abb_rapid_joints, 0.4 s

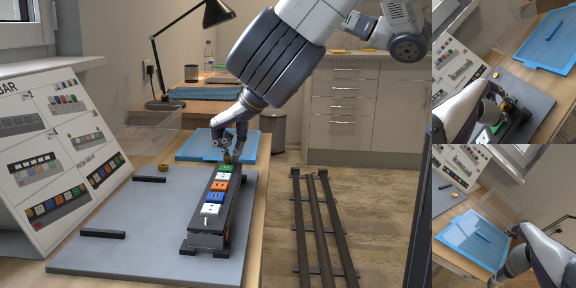R joints -35 23 39 135 46 -75 -8, 309 -410 236, 0 0 -100, 100 0 0, 96, tips 15 -12 123, 21 106 124, 4 106 125, -13 107 122, -28 104 102. L joints 38 17 -96 102 1 -74 78, 362 -62 75, -1 2 -100, -93 36 1, 5, tips 5 -32 125, 26 -59 125, 7 -44 70, -10 -41 62, -21 -40 56. Torso joints 848. Base. Camera 275 823 368, 13 -95 -28, -99 -14 0
T_ROB_R: MoveAbsJ [-34.9,23.0,39.2,135.3,46.0,-74.9,-7.9], vmax, fine, tool0;
T_ROB_R: g_MoveTo 96.0;
T_ROB_R: Set_thumb [14.9,-12.0,123.1];
T_ROB_R: Set_index [21.1,105.6,124.2];
T_ROB_R: Set_middle [3.9,106.3,125.3];
T_ROB_R: Set_ring [-12.6,106.7,121.6];
T_ROB_R: Set_little [-28.1,104.4,102.2];
T_ROB_L: MoveAbsJ [38.0,16.6,-96.2,102.3,0.5,-73.6,78.3], vmax, fine, tool0;
T_ROB_L: g_MoveTo 4.7;
T_ROB_L: Set_thumb [5.4,-32.2,125.1];
T_ROB_L: Set_index [25.9,-59.4,125.2];
T_ROB_L: Set_middle [6.8,-44.3,69.9];
T_ROB_L: Set_ring [-10.1,-41.3,62.4];
T_ROB_L: Set_little [-21.3,-40.1,55.7];
Set_torso [848.4];
Set_base [0.0,0.0,0.0];

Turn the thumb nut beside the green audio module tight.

T_ROB_L: MoveAbsJ [38.1,16.7,-96.2,102.2,0.5,-73.5,78.2], vmax, fine, tool0;
T_ROB_L: g_MoveTo 4.6;
T_ROB_L: Set_thumb [-2.3,-32.7,123.9];
T_ROB_L: Set_index [31.4,-60.5,125.0];
T_ROB_L: Set_middle [6.8,-44.3,69.1];
T_ROB_L: Set_ring [-10.2,-41.3,62.1];
T_ROB_L: Set_little [-21.3,-40.2,55.2];
Set_base [0.0,-0.1,0.0];
